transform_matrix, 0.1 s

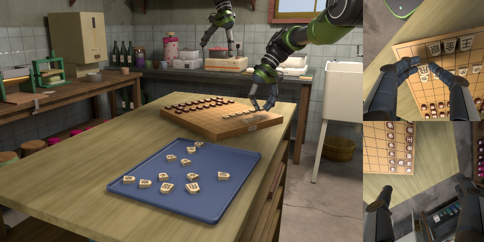R 745 -200 250, 26 0 -96, 96 -11 26, 126, tips 0 -75 146, 12 74 147, -12 74 147. L 477 -79 63, 1 0 -100, 58 81 1, 17, tips 0 18 145, 12 -14 146, -12 -18 146. Base. Camera 81 911 349, 58 -75 -31, -79 -61 -1
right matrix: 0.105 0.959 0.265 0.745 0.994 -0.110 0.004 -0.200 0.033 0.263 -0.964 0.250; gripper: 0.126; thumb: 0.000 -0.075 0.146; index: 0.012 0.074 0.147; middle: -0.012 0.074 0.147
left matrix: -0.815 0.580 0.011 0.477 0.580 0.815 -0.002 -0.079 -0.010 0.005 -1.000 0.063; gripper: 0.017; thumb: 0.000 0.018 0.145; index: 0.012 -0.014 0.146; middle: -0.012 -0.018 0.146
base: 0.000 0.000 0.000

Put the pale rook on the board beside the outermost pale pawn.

right matrix: 0.105 0.959 0.265 0.745 0.994 -0.110 0.003 -0.200 0.032 0.263 -0.964 0.250
left matrix: -0.793 0.609 0.001 0.476 0.609 0.793 0.001 -0.084 0.000 0.002 -1.000 0.049; gripper: 0.002; thumb: 0.000 0.016 0.144; middle: -0.012 -0.014 0.145
